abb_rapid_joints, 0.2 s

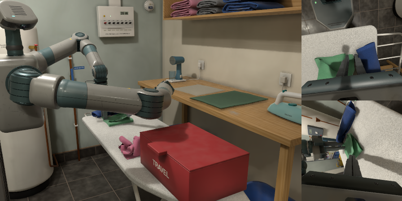R joints 80 30 -87 85 -46 72 9, 555 3 938, -46 66 -59, 34 -47 -81, 1. L joints 112 33 -122 131 -91 66 -87, 465 157 895, 5 4 -100, 0 100 4, 23. Torso joints 663. Base. Camera 38 -1261 1369, 44 86 -25, 89 -46 -2
T_ROB_R: MoveAbsJ [80.1,30.0,-87.1,85.2,-45.5,71.9,9.3], vmax, fine, tool0;
T_ROB_R: g_MoveTo 1.0;
T_ROB_L: MoveAbsJ [112.1,33.3,-121.8,130.6,-91.3,65.9,-87.0], vmax, fine, tool0;
T_ROB_L: g_MoveTo 22.7;
Set_torso [663.5];
Set_base [0.0,0.0,0.0];

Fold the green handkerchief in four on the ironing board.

T_ROB_R: g_MoveTo 0.0;
T_ROB_L: MoveAbsJ [111.3,36.7,-121.4,131.2,-92.2,63.4,-89.0], vmax, fine, tool0;
T_ROB_L: g_MoveTo 23.0;
Set_base [0.0,0.1,0.0];
